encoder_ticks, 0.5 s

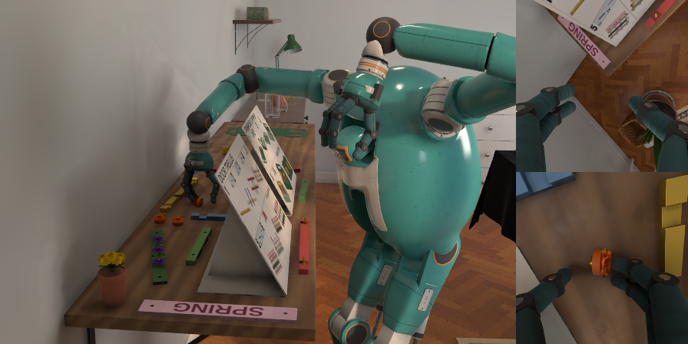R joints 82 76 -84 99 -89 70 -95, 472 -336 30, 0 -1 -100, 72 -70 1, 46, tips 0 -45 146, 12 18 146, -12 18 147. L joints 135 104 -95 129 -82 86 -120, 400 339 329, 41 10 -90, -90 -14 -42, 64, tips 0 41 146, 12 -40 147, -12 -40 147. Torso joints 467. Base. Camera 1025 1275 582, -41 -87 -27, -91 42 1
2980,2915,1095,3173,1032,2841,965,46,0,-45,146,12,18,146,-12,18,147,3588,3234,962,3510,1116,3032,678,64,0,41,146,12,-40,147,-12,-40,147,467,0,0,2048

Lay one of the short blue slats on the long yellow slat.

3001,2928,1077,3223,1028,2837,1007,46,0,-46,146,12,18,146,-12,18,147,3589,3234,963,3510,1117,3033,678,64,0,41,146,12,-40,146,-12,-40,146,467,0,0,2048
